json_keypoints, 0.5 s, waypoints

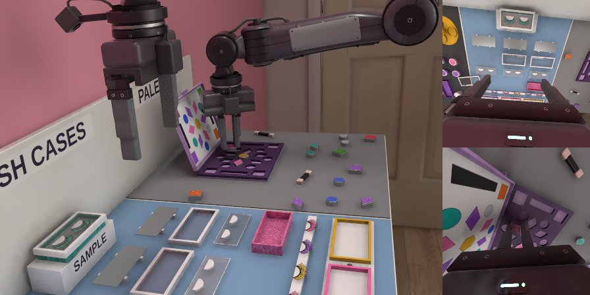R 500 -232 35, 0 0 -100, -88 -48 0, 18. L 469 202 208, 0 0 -100, 0 -100 0, 110. Base. Camera 212 715 391, 29 -89 -35, -96 -29 -7
{"right": {"points": [499.8, -232.0, 155.2, 516.3, -222.7, 35.2, 483.1, -240.8, 35.2]}, "left": {"points": [469.8, 201.7, 328.2, 469.5, 136.5, 208.3, 469.5, 266.5, 208.1]}, "base": [0.0, 0.0, 0.000]}

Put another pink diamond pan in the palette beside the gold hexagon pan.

{"right": {"points": [499.8, -232.9, 141.6, 513.7, -225.0, 21.6, 485.6, -240.3, 21.6]}, "left": {"points": [469.7, 201.8, 328.2, 469.4, 136.5, 208.4, 469.4, 266.5, 208.1]}, "base": [0.0, -0.1, 0.000]}
